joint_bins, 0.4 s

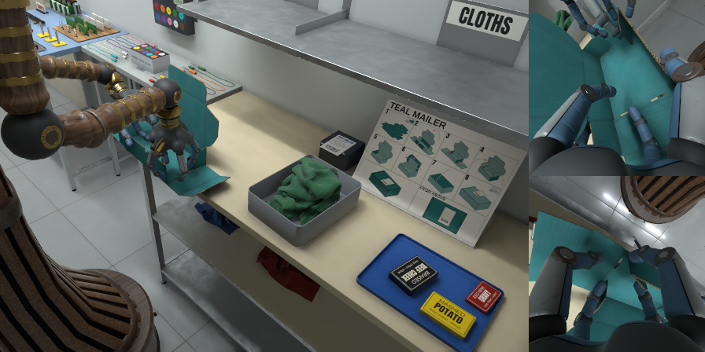R joints -36 -16 19 98 8 -80 -59, 424 -167 911, 5 7 -100, 25 97 8, 80, tips 0 -44 179, 45 -2 180, 9 55 181, -45 0 179. L joints -4 -1 12 67 60 -80 -22, 497 59 923, 8 -85 -52, -100 -9 0, 165, tips 0 106 180, 15 0 179, -1 -79 180, -46 0 178. Torso joints 744. Base. Camera -185 -1101 1733, 59 53 -61, 69 -72 4

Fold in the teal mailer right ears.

116 130 129 126 124 127 83 96 128 128 128 128 128 128 124 123 127 128 128 128 128 128 128 128 128 128 128 200 128 134 124 128 128 128 128 128 128 127 127 128 128 128 128 128
